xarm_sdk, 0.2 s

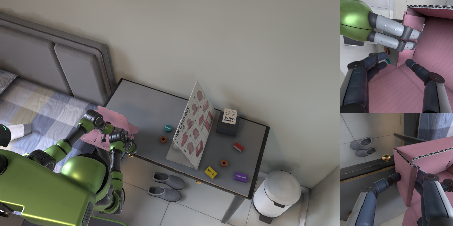R 530 -146 41, 30 24 -92, 19 93 31, 0, tips 0 2 137, 12 19 147, -12 21 148. L 574 -119 103, 6 -80 -60, 12 60 -79, 40, tips 0 29 145, 12 -28 147, -12 -28 147. Base. Camera -199 -528 1633, 54 10 -84, 20 -98 1
right.set_servo_cartesian([529.9, -145.9, 40.8, 161.5, 13.6, 163.9])
right.set_gripper_position(3)
right.move_thumb(0.0, 2.4, 136.8)
right.move_index(11.5, 19.3, 147.0)
right.move_middle(-11.5, 20.6, 148.2)
left.set_servo_cartesian([574.3, -118.6, 102.9, -126.9, 7.6, 178.6])
left.set_gripper_position(268)
left.move_thumb(0.0, 29.0, 145.3)
left.move_index(11.5, -27.6, 146.6)
left.move_middle(-11.5, -28.1, 146.7)
base.move(0.0, 0.0, 0.0)

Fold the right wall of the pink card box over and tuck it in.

right.set_servo_cartesian([530.3, -146.2, 40.4, 161.5, 13.6, 164.0])
right.set_gripper_position(0)
right.move_thumb(0.0, 13.4, 131.2)
right.move_index(11.5, 0.5, 139.2)
right.move_middle(-11.5, 1.0, 140.1)
left.set_servo_cartesian([572.6, -137.6, 73.2, -128.1, 5.2, 177.4])
left.set_gripper_position(269)
left.move_thumb(0.0, 29.2, 146.0)
left.move_index(11.5, -27.1, 146.6)
left.move_middle(-11.5, -28.1, 146.8)
base.move(-0.1, 0.0, 0.0)
